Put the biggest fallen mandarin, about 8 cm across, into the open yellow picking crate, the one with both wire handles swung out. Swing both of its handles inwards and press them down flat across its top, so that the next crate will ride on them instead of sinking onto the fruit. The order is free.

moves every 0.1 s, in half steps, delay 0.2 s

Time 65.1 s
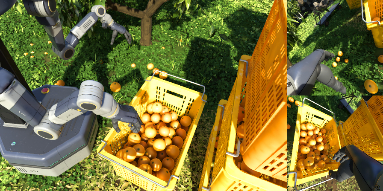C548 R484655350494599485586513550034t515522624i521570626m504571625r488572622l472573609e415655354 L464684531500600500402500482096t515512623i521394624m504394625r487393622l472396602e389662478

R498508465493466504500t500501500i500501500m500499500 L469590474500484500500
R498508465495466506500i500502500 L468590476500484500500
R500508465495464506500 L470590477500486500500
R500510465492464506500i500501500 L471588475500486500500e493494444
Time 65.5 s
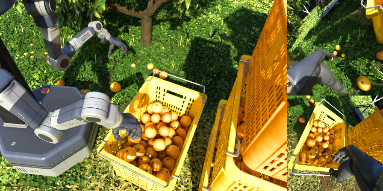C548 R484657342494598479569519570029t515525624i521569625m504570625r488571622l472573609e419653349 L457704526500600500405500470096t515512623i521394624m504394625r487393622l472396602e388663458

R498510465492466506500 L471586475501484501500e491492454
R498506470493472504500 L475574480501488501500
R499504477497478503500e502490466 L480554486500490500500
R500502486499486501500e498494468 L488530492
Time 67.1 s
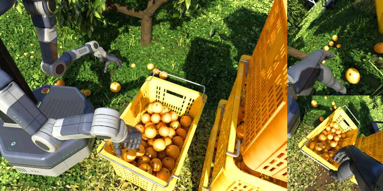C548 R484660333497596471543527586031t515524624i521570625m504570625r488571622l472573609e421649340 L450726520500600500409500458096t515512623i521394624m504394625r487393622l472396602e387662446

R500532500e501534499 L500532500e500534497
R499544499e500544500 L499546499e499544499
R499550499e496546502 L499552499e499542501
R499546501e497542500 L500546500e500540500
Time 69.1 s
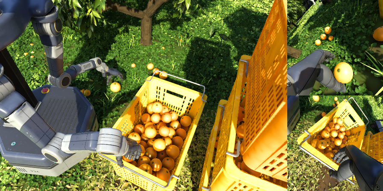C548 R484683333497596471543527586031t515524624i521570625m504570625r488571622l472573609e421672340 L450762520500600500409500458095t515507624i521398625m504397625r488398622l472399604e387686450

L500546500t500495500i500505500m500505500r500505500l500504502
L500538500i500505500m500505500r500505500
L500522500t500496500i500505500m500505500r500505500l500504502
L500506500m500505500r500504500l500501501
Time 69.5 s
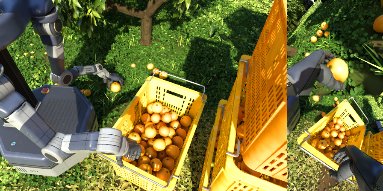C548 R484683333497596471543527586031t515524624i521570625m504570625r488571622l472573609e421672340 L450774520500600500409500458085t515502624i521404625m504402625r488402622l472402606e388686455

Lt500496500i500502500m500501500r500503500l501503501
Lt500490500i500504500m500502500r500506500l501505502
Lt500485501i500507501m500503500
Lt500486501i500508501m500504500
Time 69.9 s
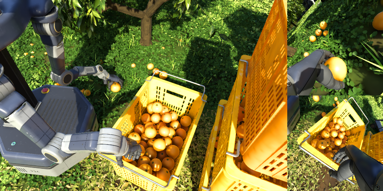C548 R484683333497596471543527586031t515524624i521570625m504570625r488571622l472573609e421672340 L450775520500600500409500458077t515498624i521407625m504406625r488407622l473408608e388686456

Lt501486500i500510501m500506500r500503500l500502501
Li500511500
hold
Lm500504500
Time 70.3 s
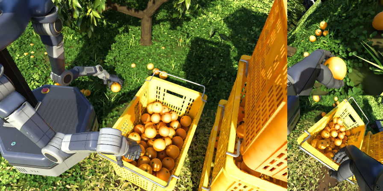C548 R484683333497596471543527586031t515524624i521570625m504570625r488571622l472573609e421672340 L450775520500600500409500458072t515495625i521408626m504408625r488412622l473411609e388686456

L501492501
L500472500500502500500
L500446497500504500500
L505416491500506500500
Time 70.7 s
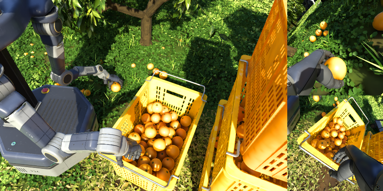C548 R484683333497596471543527586031t515524624i521570625m504570625r488571622l472573609e421672340 L450772520500600500409500459072t515495625i521409625m504408625r488413622l473411609e388686455

L512398481500508500500
L520396467500508500500
L526402455500510500500e495492462
L532408448500510500500e496492466
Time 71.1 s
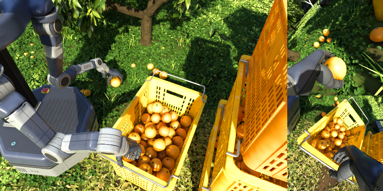C548 R484683333497596471543527586031t515524624i521570625m504570625r488571622l472573609e421672340 L453752516500600501407500463071t515495625i521409625m504408625r488413622l473411609e386685447

L535410445500508500500
L536412441499508499500
L535412442499508499500
L535414442500510500500
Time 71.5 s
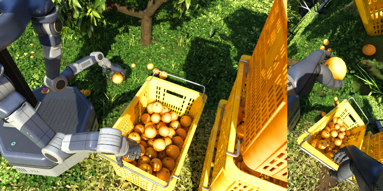C548 R484683333497596471543527586031t515524624i521570625m504570625r488571622l472573609e421672340 L460733504500600501405500470071t515495625i521409625m504408625r488413622l473411609e384683440

L535414442500510500500
L536412441499508499500
L536414441499508499500
L539418438500510500500
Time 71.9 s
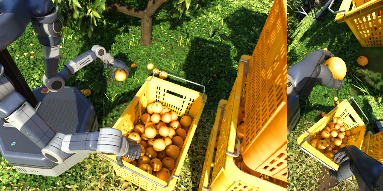C548 R484683333497596471543527586031t515524624i521570625m504570625r488571622l472573609e421672340 L467714491500600501403501476071t515495625i521409625m504408625r488413622l473411609e381684443

L540422434500510500500
L543428428500510500500
L544434424497510500500
L547444421497510500500e573490629
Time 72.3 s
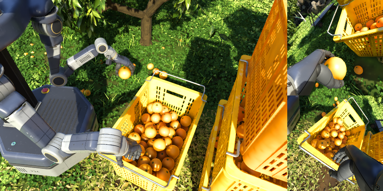C548 R484683333497596471543527586031t515524624i521570625m504570625r488571622l472573609e421672340 L476697476500600501401500483071t515495625i521409625m504408625r488413622l473411609e386686461

L551452416499510499500e593476617
L554462413500510500500
L555470409499510499500
L557480408499508499500
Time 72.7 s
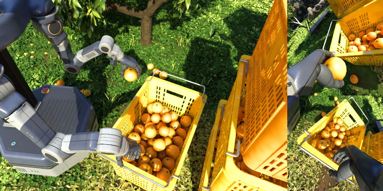C548 R484683333497596471543527586031t515524624i521570625m504570625r488571622l472573609e421672340 L487687458500600501400500491071t515495625i521409625m504408625r488413622l473411609e405682484

L557490408499508499500
L555500406499510499500
L557508408499510499500
L555516409499510499500e566466471
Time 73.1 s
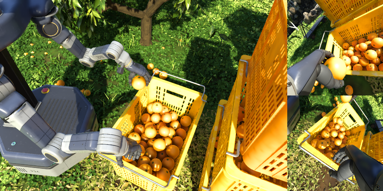C548 R484683333497596471543527586031t515524624i521570625m504570625r488571622l472573609e421672340 L499685437500600501400500498071t515495625i521409625m504408625r488413622l473411609e426674484

L555522409499508499500e560466466
L555524412499508499500
L555526412499510499500
L555526412500508497500
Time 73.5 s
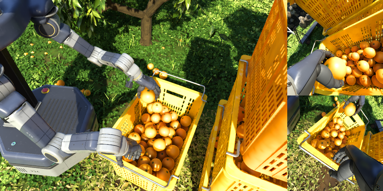C548 R484683333497596471543527586031t515524624i521570625m504570625r488571622l472573609e421672340 L511690417499600501400499505071t515495625i521409625m504408625r488413622l473411609e440667476

L553526415500508497500
L542520432499506499500
L530514454499504499500
L516506480
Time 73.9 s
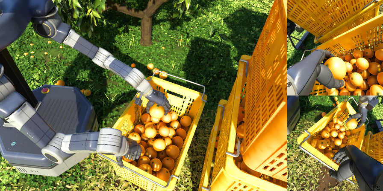C548 R484683333497596471543527586031t515524624i521570625m504570625r488571622l472573609e421672340 L522696398499600501401499510071t515495625i521409625m504408625r488413622l473411609e449659463

L506500497499502499500
hold
hold
hold
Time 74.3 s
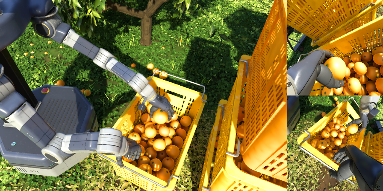C548 R484683333497596471543527586031t515524624i521570625m504570625r488571622l472573609e421672340 L524697395500600500401500512071t515495625i521409625m504408625r488413622l473411609e450658460

hold
L499518499
L497542497
L497566497e489514498
L497578497i498509501e489514495
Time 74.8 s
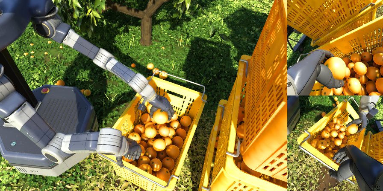C548 R484683333497596471543527586031t515524624i521570625m504570625r488571622l472573609e421672340 L524700395500600500401500512071t515495625i521409625m504408625r488413622l473411609e449659460

L496586499e486516489
L499584499e487514485
L499572501e490508485
L499554501e494504486
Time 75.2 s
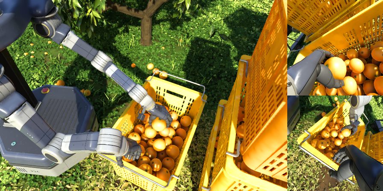C548 R484683333497596471543527586031t515524624i521570625m504570625r488571622l472573609e421672340 L523718395499600500401499512071t515495625i520409626m504408625r488413622l473411609e446663458

L500538500
L499532499t500491500i500507500m501503500
L500518500t500497500i500502500m500501500
L499508501t500501500i500499500m500499500r500499500l500499500
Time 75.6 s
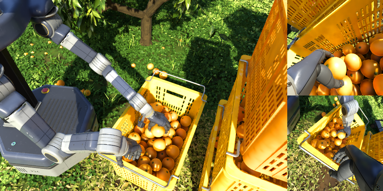C548 R484683333497596471543527586031t515524624i521570625m504570625r488571622l472573609e421672340 L524730395500600500401500512071t515495625i520409626m504408625r488413622l473411609e445663455

Lt500502500i500498500m500498500r500497500l500498499
Lt500503500i500497500m500496500r500496500l500497499
Lt500504500i500496500m500496500r500495500l500495498
Lt500509500i500494501m500493500r500490500l499490496
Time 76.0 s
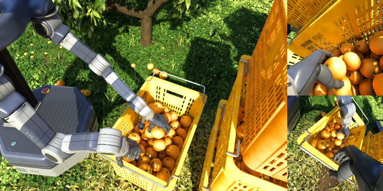C548 R484683333497596471543527586031t515524624i521570625m504570625r488571622l472573609e421672340 L524732395500600500401500512076t515497625i520407626m504406626r488411622l473411609e445663454

Li500494500m500495500r500490500
L500488500i500498500l499493497
L500472500
L499446501l500498499
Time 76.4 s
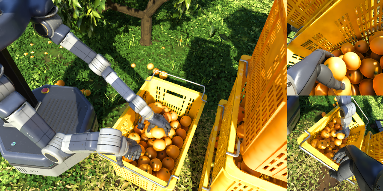C548 R484683333497596471543527586031t515524624i521570625m504570625r488571622l472573609e421672340 L523732395500600500401500512092t515506625i521400626m504400626r488400622l472403606e445663455

L499422504t500498500i501501500m500502500r500502500l500502501
L503412520497492500500t500490500i501509500m500510500r500511500l500510504
L508414538496480502500t500489500i500511500m500511500r500512500e511490529
L513422556493472504500t500490500i500509500m500511500r500512500l500509503
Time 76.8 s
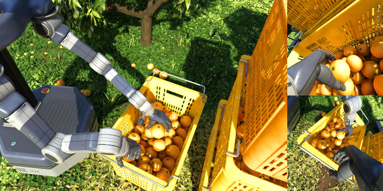C548 R484683333497596471543527586031t515524624i521570625m504570625r488571622l472573609e421672340 L524719395500600500401500511089t515505625i521401626m504401626r488400622l472402605e445663459

L516428567490468505500t500490500i500509500m500512500r500512500l500512501
L516432573490464505500t500490500i500510500m500512500r500512500l500513500
L515432575490464505500t500490500i500509500m500512500r500512500l500511500
L516432573490466505500t500491500i500510500m500512500r500510500l500504500
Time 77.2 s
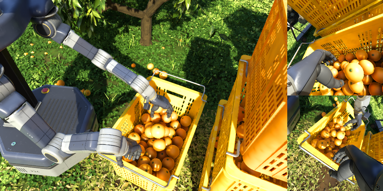C548 R484683333497596471543527586031t515524624i521570625m504570625r488571622l472573609e421672340 L527702408498600493401498489061t515492625i521415626m504416626r488417622l472417610e447661466

L516434573490466505500t500491500i500506500m500506500r500505500l500505500
L515438575492464506500t500496500i500507500m500504500r500504500e516476521
L516446576492464506500t500496499i500505499e516476521
L516454576492464503500i500504499m500502499r500501500e512480519
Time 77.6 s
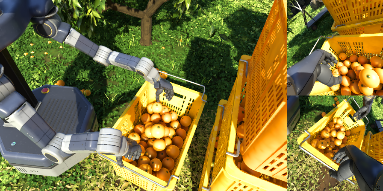C548 R484683333497596471543527586031t515524624i521570625m504570625r488571622l472573609e421672340 L530688424498599485407492463038t515480625i521426626m504428626r488428622l472426609e449658471

L517464579492464503500t500493499i500505499m500503499
L517474582490464505500t499500500i500501500m500501500
L517482584490466505500t500496500i500502500m500501500
L518494586490466505500t500501500i500498500m500499500
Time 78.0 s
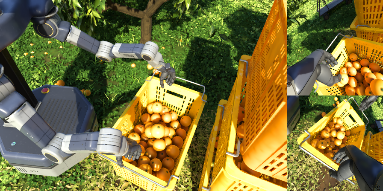C548 R484683333497596471543527586031t515524624i521570625m504570625r488571622l472573609e421672340 L535678440500598478421486440029t515475624i521432625m504431625r488429622l472428609e451654475

L518502586490464505500m500499500
L517514587492464503500
L517522587492466503500e505486521
L514522573493472504500
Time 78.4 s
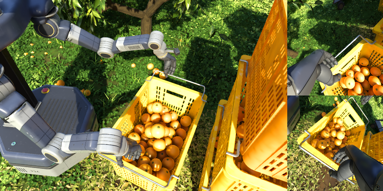C548 R484683333497596471543527586031t515524624i521570625m504570625r488571622l472573609e421672340 L539678459503595470440478423030t515476624i521431625m504430625r488429622l472428609e452652479

L510516553496480502500
L505510530497488500500
L502502510
L500498500
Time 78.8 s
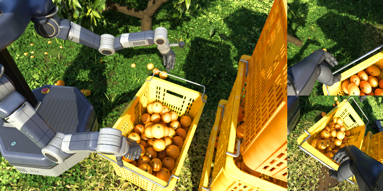C548 R484683333497596471543527586031t515524624i521570625m504570625r488571622l472573609e421672340 L542683473507594467456473414031t515476624i521430625m504430625r488429622l472428609e453650482

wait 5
L499498499
hold
hold
R498514496t500503500i500498500m500498500r500497500l500497500 L500514494t500499500i500501500m500502500r500503500l500503500
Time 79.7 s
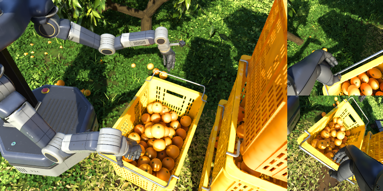C548 R484683333497596471543527586031t515524624i521570625m504570625r488571622l472573609e421672340 L542683473507594467457473414031t515476624i521430625m504430625r488429622l472428609e453650482

R500530492t500505500i500496500m500495500r500495500l500495500 L501528490t500496500i500504500m500505500r500505500l500505500
R500538489499500501500t500505500i500496500r500495500l500495500 L502538486r500505500l501505500
R498538487t500505500i500496500m500495500r500495500l500495500 L502538486i500504500m500505500r500505500l501505500
R497536489t500504500i500496500m500495500r500495500l500495500 L501536487t500497500i500504500m500505500r500505500l500505500
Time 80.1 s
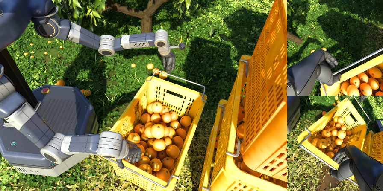C548 R484688331497596471543528586023t515528624i521567625m504566625r488566622l472568609e419674340 L543688471507594467457473414025t515473624i521433625m504434625r488434622l472432609e452651480

R498530490499498499500t500504500i500496500m500495500r500495500l500495500 L501528487i500504500m500505500r500505500l500505500
R500516494t500504500i500496500m500495500r500495500l500495500 L500514494t500497500i500504500m500505500r500505500l500505500
R499504499500500500500t500504500i500496500m500495500r500495500l500495500 L499504499t500497500i500504500m500505500r500505500l500505500
Rt500504500i500496500m500495500r500494500l500495500 Lt500497500i500504500m500505500r500505500l500505500
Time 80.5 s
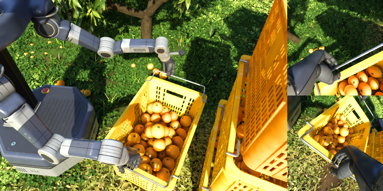C548 R484695329497595470542528586013t515533624i521562625m504560625r488560622l472562609e416676340 L543694469507594467457473414017t515470624i521438625m504440625r488440622l472438609e452653478

R500496503t500505500i500495500m500495500r500494500l500495500 L499496499t500496500i500504500m500505500r500505500l500505500
R506480514t500505500i500495500m500495500r500497500l500495500 L493480487t500496500i500504500m500505500r500506500l500505500
R514464526t500505500i500495500m500495500r500500499l501495500 L485462472t500496500i500504500m500505500l501500500
R523454546t500501499i500495500m500499500 L477454454t499496500i500504500
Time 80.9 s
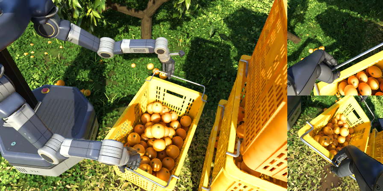C548 R485693330497595470542528586004t515536625i521557625m504554626r487555622l472556609e417675341 L543693468507594467457473414007t516466624i521443625m504446625r488446622l472443610e451653478

R529458563t500504499m500499500r500499500 L471458440t499496500i500505500
R532472574t500510497i500499499m500499499r500499500l500497500 L465472429t500496500i500499500
R533488575t500513496i500498498m500497498 L464488425t500496500i500499500e497510480
R535508574t501514495i500497498m500497498r500498499l500499500 L464508425t500496500
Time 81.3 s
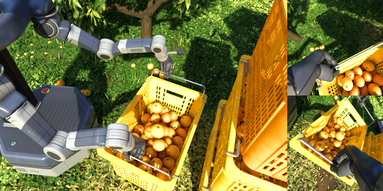C548 R491685342497595470542528586000t515538625i521552625m504552626r487555622l473552609e423672343 L537685456507594467457473414000t515462624i521446626m504449625r488449622l473442609e451655475

R533528570t501512496l501498499 L465526429t500499500i500502500
R530546561 L470546439t501496498i500505498m500502499l499501500
R524558550l501497499 L474558451t501491497i499508498m500504499r500504500
R515568536 L481570465t501490496m500504498
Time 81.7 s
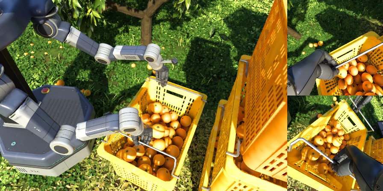C548 R498691357496595470542529586000t515542624i521552624m504550624r487553621l472554610e426671348 L529690441507594467457473414000t515459624i521447625m504450625r488449622l473443609e448660470

R509574522t501510497 L489576479m500503499l500501500
R503564508t501504498i499500499m500502500r500503500l499500500 L496566493t501495498i500501499m500498500r500498500l500499500
R499546499t500495500i500506500m500508501r500507501l500505499 L500546503t500504500i501493501m500492501r500493500l500494500
R499518499t500489501i500509501r500510501l500509500 L502518507t500510501i501488501m500490501r500487501
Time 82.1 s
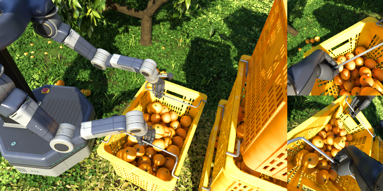C548 R501706363496595470542528586000t515543623i521553624m504550624r487553621l472555610e423673351 L526706435507594467457473414000t515458624i520448625m504451625r488452622l472444609e444665467

R499496501t500488501i500508501m500510501l500506499 L499496507t500511501i500490500m500488500r500491500l500493500
R499478507t500492501l500506499 L497478509i500495499r500492499
R499470507 L496468510t500503500r500495499
R496468499 L493466502e509492508
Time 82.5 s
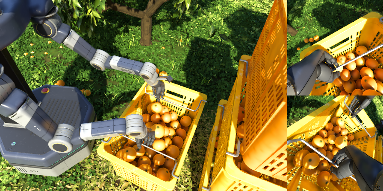C548 R501707363497595470542528586015t515532624i521562625m504561625r487563622l472563609e422674351 L527707437507594467457473414016t515469624i521437625m504439625r488440622l472436609e443665467

R493472490 L490472490
R493486487 L493486487
R495500490 L495500490
R496508493 L498506493
